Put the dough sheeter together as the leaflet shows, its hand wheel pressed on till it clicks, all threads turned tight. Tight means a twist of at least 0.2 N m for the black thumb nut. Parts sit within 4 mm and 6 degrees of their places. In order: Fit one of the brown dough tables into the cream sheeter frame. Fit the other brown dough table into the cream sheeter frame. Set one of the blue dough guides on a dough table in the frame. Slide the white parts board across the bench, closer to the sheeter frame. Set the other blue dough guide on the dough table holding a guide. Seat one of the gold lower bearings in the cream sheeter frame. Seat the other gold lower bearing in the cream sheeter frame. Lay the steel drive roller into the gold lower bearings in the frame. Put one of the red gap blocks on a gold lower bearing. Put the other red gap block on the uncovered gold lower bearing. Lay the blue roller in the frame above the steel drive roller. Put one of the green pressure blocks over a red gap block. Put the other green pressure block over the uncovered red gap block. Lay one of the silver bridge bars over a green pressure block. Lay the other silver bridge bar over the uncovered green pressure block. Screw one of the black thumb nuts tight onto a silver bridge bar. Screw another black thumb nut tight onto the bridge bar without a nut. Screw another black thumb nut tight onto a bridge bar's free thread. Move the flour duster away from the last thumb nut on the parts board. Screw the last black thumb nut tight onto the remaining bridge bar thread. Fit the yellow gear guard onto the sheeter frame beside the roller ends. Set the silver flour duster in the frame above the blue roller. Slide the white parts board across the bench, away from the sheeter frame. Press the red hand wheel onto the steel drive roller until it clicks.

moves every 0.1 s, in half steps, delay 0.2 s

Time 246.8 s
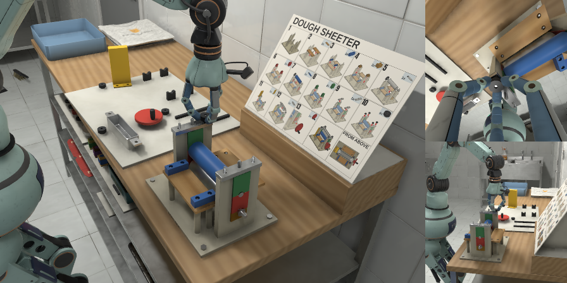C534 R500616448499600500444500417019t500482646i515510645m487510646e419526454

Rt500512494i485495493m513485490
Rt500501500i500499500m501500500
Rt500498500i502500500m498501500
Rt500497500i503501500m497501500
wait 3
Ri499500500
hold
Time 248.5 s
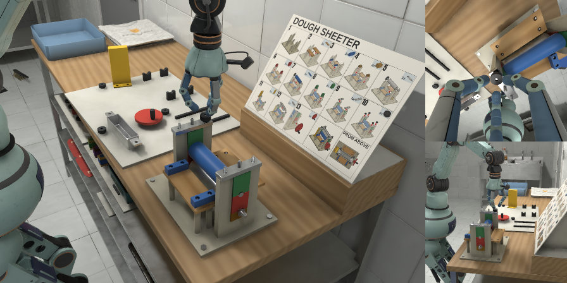C534 R499608449499600500448500415029t500478646i519511646m481512646e416523454

R460494549502442501500m499500501
R450506558502430501500
R446516563503424499500
R443520564503422499500
R443522564503422499500t500499500i501501500
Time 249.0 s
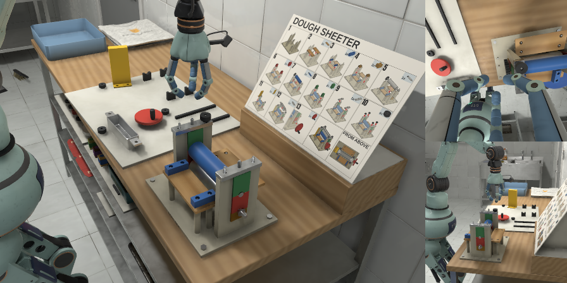C534 R488607462500600501501501400030t500477647i520511647m480512647e405518459

R445522565503422499500
R445524565501422498500
R445524565501424498500
R446524563503424499500t500499500i501500500m499500500
R448524563503422499500
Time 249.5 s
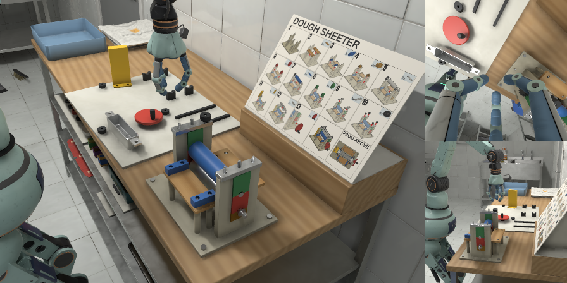C534 R473614480501600501569500427032t500476647i521512647m479512647e395513463

R448524563503422499500
R445524565501422498500
R445524565501424498500m499501500
R445526565501422498500
R445526565501422498500
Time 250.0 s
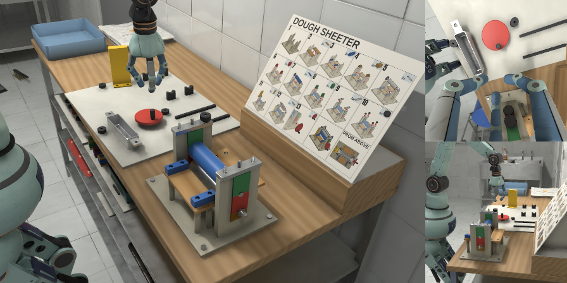C534 R458620498502600502600498492033t500475647i521512647m479512647e390512465

R446524563501424498500
R446524563501424498500t500499500i501501500
R445524565501422498500
R445526565501422498500
R445526565501422498500
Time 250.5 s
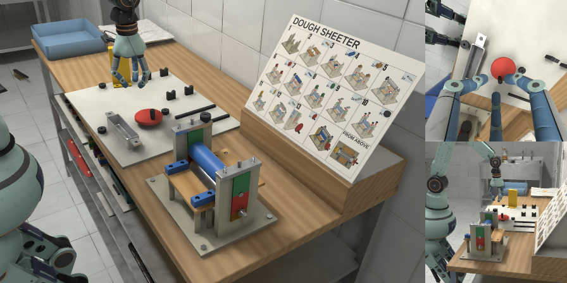C534 R443627516503600503579496561035t500474647i522513647m478513647e388512470

R448524563501424498500t500499500m499501500
R446524563501424498500
R445526565501422498500
R445524565499422497500
R447524565499424497500i501501500
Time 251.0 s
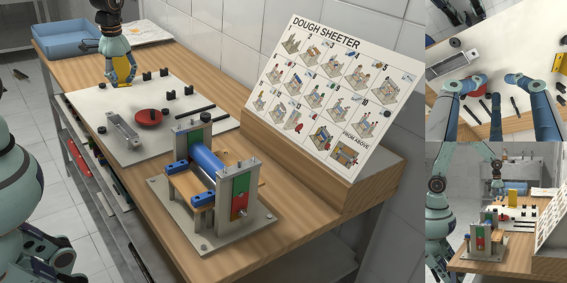C534 R428634534503600504517495598037t500473647i522513647m477513647e388514478

R447524565501424498500
R447526565501424498500
R447526565500422496500
R448528568500422496500
R453528572499424497500
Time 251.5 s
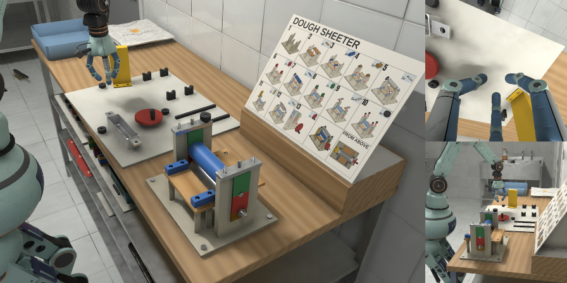C534 R413641552503600505446498584038t500473647i523514647m477514647e387519490

R460532577497424501500
R470536585495424502500
R481534576495436502500
R490530558497454503500
R495520536499472502500
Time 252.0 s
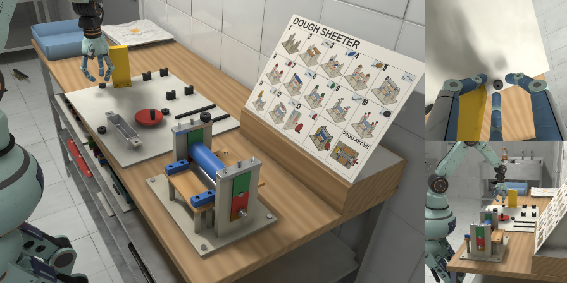C534 R403650573501600502405500531038t500473647i523514647m477514647e387530508

hold
hold
hold
hold
hold
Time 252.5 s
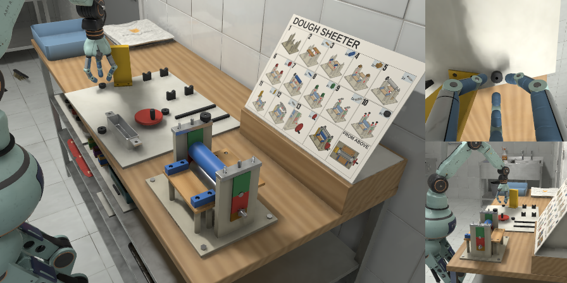C534 R403652577500600501402500519038t500473647i523514647m477514647e387534512

R500516500
R498532499498500499500
R498534499
R500524500
R501512498
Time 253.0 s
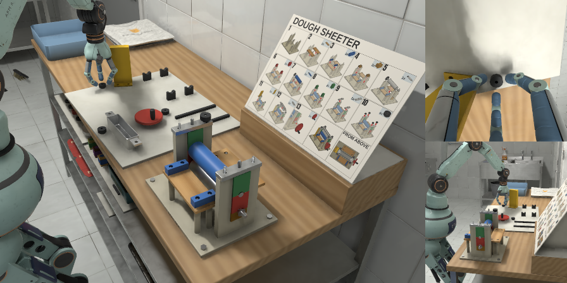C534 R402658577500600501402500519038t500473647i523514647m477514647e388536514

hold
hold
Rt500506500i495497500m505497500
hold
Rt500506500m505497500
Rt500506500i495497500m506497500
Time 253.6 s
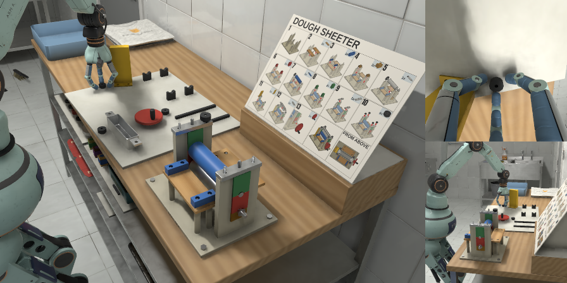C534 R403659577501600501402500519030t500478647i520512647m480512647e388537515

Rt500506500i495497500m505497500
Rt500506500i495497500m506496500
Rt500503498i496497498m505497497
R500502500t500506496i492495495m509494494
Rt500509495i488493493m513492492
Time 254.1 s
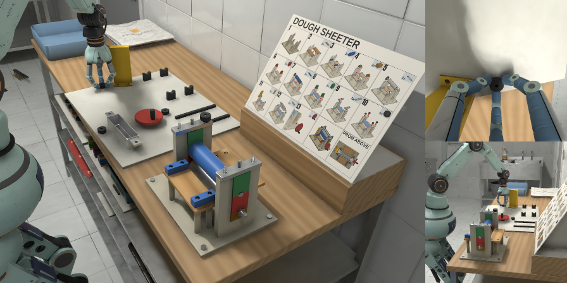C534 R403659577501600501402500519022t500482648i517510648m483510649e388537515

hold
Rm512493494
Ri489495495
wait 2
R500480500
R500458500
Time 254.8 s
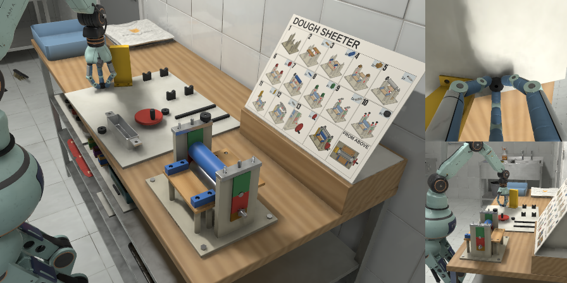C534 R403659577501600501402500519021t500482647i516509646m484509647e388537515

R503444493
R506438483
R518442460499504502500
R533446438499506502500
R548450415500508500500
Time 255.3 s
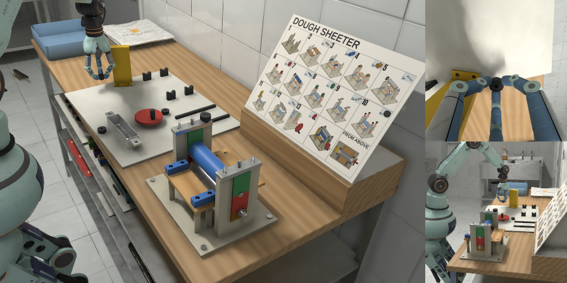C534 R404646574501600501402500520021t500482647i516509646m484509647e387529506

R558458400498510499500
R565464392497510501500
R565468392497510501500
R568470391497510501500
R568470389498510499500
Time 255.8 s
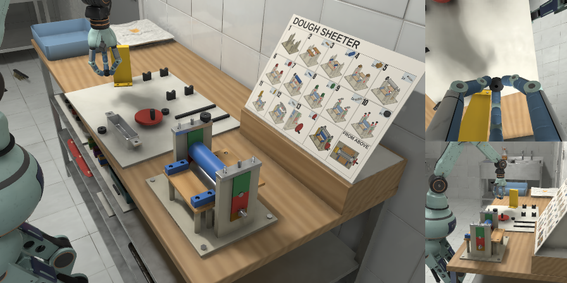C534 R420634546500600501404499529021t500482647i516509646m484509647e388517485

R568470389498510499500
R568472389498510499500
R570472392496510500500
R568472391496510500500
R570472392498510499500
